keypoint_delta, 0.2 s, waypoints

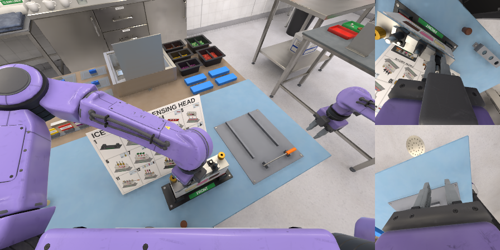R 577 603 385, 0 100 0, 29 0 -96, 36. L 5 512 155, -1 100 0, -65 0 -76, 14. Base. Head 0 55. Camera 694, 0 82 57, 100 0 0

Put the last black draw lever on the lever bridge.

R500500500 L500511500510500512491500491 B500500500 E500499
